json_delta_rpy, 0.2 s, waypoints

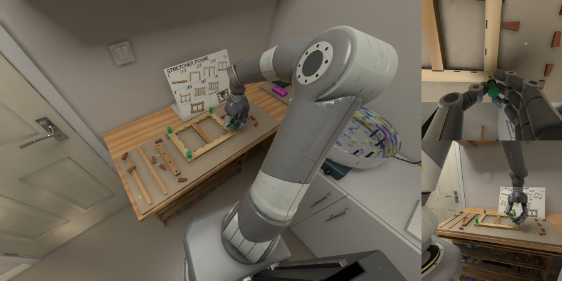R 518 -187 92, 1 -6 -100, 28 -96 6, 10, tips 0 -17 175, 30 12 176, 0 17 179, -30 11 176. Camera 11 130 691, 59 -22 -78, -35 -94 0

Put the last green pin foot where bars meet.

{"arm": {"position": {"x": 2.2, "y": 5.8, "z": -8.6}, "rotation": {"roll": -4.6, "pitch": -1.3, "yaw": -0.4}, "grip": 0.00, "thumb": {"thumb_x": 0.0, "thumb_y": 5.2, "thumb_z": -2.2}, "index": {"index_x": 0.0, "index_y": 1.1, "index_z": 0.3}, "middle": {"middle_x": 0.0, "middle_y": -10.3, "middle_z": -3.6}, "ring": {"ring_x": 0.0, "ring_y": -0.3, "ring_z": -0.1}}}
